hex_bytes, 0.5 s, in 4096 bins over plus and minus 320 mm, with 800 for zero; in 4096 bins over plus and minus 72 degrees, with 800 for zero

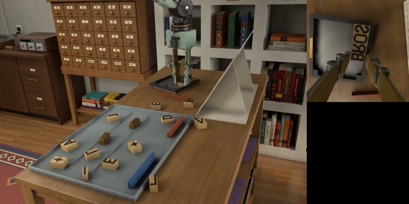R 111 490 1356, 0 100 0, 72 0 -69, 47. Camera 533, -2 41 91, 100 6 0

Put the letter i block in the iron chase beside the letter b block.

7488327467FE80082DAB4
